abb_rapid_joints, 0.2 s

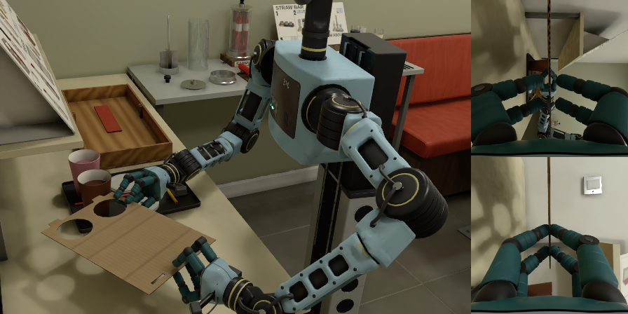R joints 11 12 -45 102 -18 -13 35, 522 86 118, 76 65 0, 2 -2 100, 0, tips 19 -5 130, 19 6 130, -19 6 130, -19 -5 130. L joints 93 95 -137 101 29 56 -145, 433 333 122, 65 -76 0, 1 0 100, 14, tips 19 15 109, 19 -15 109, -19 -15 109, -19 15 109. Torso joints 687. Base. Camera 544 1107 769, -24 -85 -47, -97 24 5
T_ROB_R: MoveAbsJ [10.5,12.3,-45.2,101.9,-17.8,-12.6,35.2], vmax, fine, tool0;
T_ROB_R: g_MoveTo 0.0;
T_ROB_R: Set_thumb [18.6,-5.1,129.6];
T_ROB_R: Set_index [18.6,6.0,130.3];
T_ROB_R: Set_middle [-18.6,5.9,130.3];
T_ROB_R: Set_ring [-18.6,-5.3,130.1];
T_ROB_L: MoveAbsJ [92.6,94.6,-136.6,100.5,29.2,55.6,-145.2], vmax, fine, tool0;
T_ROB_L: g_MoveTo 14.3;
T_ROB_L: Set_thumb [18.6,15.3,108.9];
T_ROB_L: Set_index [18.6,-15.2,108.8];
T_ROB_L: Set_middle [-18.6,-15.3,108.7];
T_ROB_L: Set_ring [-18.6,15.2,109.0];
Set_torso [687.4];
Set_base [0.0,0.0,0.0];

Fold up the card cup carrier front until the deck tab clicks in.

T_ROB_R: MoveAbsJ [10.4,12.3,-45.1,102.0,-17.9,-12.5,35.2], vmax, fine, tool0;
T_ROB_R: Set_thumb [18.6,19.6,113.0];
T_ROB_R: Set_index [18.6,-30.9,99.2];
T_ROB_R: Set_middle [-18.6,-31.0,99.1];
T_ROB_R: Set_ring [-18.6,30.8,99.8];
T_ROB_L: MoveAbsJ [92.4,93.8,-137.2,100.1,31.0,56.7,-146.9], vmax, fine, tool0;
T_ROB_L: g_MoveTo 14.5;
T_ROB_L: Set_thumb [18.6,15.2,109.0];
T_ROB_L: Set_index [18.6,-15.5,109.0];
T_ROB_L: Set_middle [-18.6,-15.6,108.9];
T_ROB_L: Set_ring [-18.6,15.5,109.2];
Set_base [-0.1,0.0,0.0];
